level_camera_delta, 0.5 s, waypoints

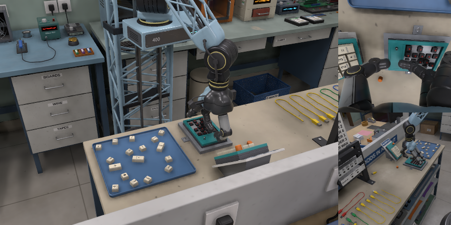R 157 641 858, 1 100 -2, -39 2 92, 18, tips 0 -22 158, 30 124 158, 0 19 160, -30 123 159. Camera 686, 1 55 84, 100 -1 0

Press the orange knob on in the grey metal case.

R614491496510515504502t500499500i500501499m500501500r500502498
